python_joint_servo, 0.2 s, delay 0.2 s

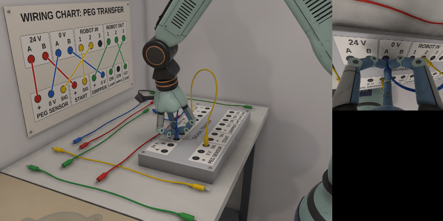R joints 13 21 113 -16 42 118, 393 -150 61, -10 -20 -97, -46 -86 23, 8, tips 0 -12 130, 10 5 130, -11 7 131. Torso joints 255. Base. Camera 139 612 436, 33 -87 -36, -94 -35 -1
arm.servo_j([0.223, 0.365, 1.966, -0.283, 0.732, 2.056])
arm.gripper.move(0.008)
arm.move_thumb(0.000, -0.012, 0.130)
arm.move_index(0.010, 0.005, 0.130)
arm.move_middle(-0.011, 0.007, 0.131)
torso.move(0.255)
base.move(0.000, 0.000, 0.000)

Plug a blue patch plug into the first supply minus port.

arm.servo_j([0.224, 0.388, 1.967, -0.291, 0.712, 2.065])
arm.gripper.move(0.000)
arm.move_thumb(0.000, 0.001, 0.121)
arm.move_index(-0.006, -0.004, 0.117)
arm.move_middle(0.006, -0.004, 0.116)
